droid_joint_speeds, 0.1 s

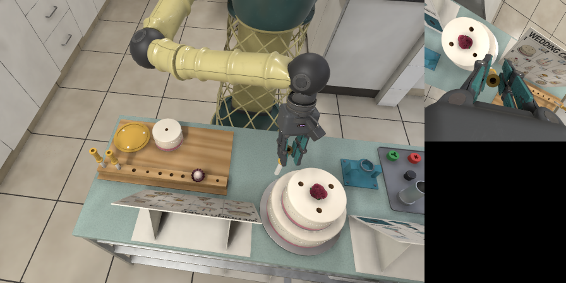R joints 73 19 112 96 60 98 -126, 799 86 369, 28 7 -96, 25 -97 0, 24. Torso joints 825. Camera 1182 -50 991, -53 -10 -84, -18 98 -1

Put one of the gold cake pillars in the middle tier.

[0.15, -0.37, -0.06, -0.30, 0.05, -0.04, -0.16, 0.99, -0.005]
